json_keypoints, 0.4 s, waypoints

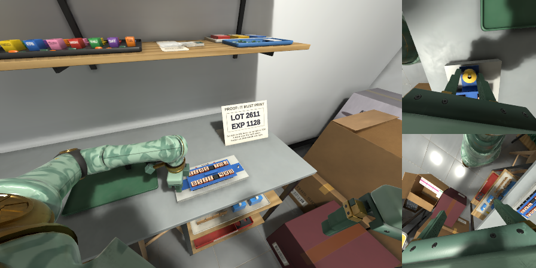R 328 -199 1057, -1 0 -100, 0 100 0, 110. L 375 238 842, 0 0 -100, 89 45 0, 37. Base. Head 26 40. Camera 158 37 1344, 69 33 -64, 43 -90 0
{"right": {"points": [329.1, -199.0, 1177.3, 328.4, -264.2, 1057.4, 328.3, -134.2, 1057.1]}, "left": {"points": [374.9, 237.7, 962.2, 400.6, 250.8, 842.3, 349.8, 224.9, 842.1]}, "base": [0.0, 0.0, 0.000], "head": [0.449, 0.700]}

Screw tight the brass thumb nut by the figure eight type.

{"right": {"points": [328.4, -199.4, 1177.4, 328.4, -264.5, 1057.4, 328.4, -134.5, 1057.3]}, "left": {"points": [375.3, 237.2, 964.2, 380.5, 265.8, 844.3, 369.9, 209.9, 844.0]}, "head": [0.448, 0.700]}
